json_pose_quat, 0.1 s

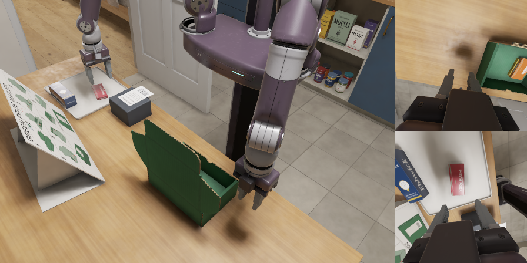R 341 -443 925, -1 2 -100, -98 20 1, 64. L 418 330 956, 0 0 -100, -1 -100 0, 34. Base. Camera 864 532 1617, -55 -48 -68, -68 73 3
{"right": {"position": [0.341, -0.443, 0.925], "rotation": [0.001, -0.634, 0.773, 0.010], "gripper": 0.064}, "left": {"position": [0.418, 0.330, 0.956], "rotation": [0.002, -1.000, 0.004, 0.000], "gripper": 0.034}, "base": [0.000, 0.000, 0.000]}

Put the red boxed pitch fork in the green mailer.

{"right": {"position": [0.335, -0.487, 0.900], "rotation": [-0.003, -0.571, 0.821, 0.004]}}
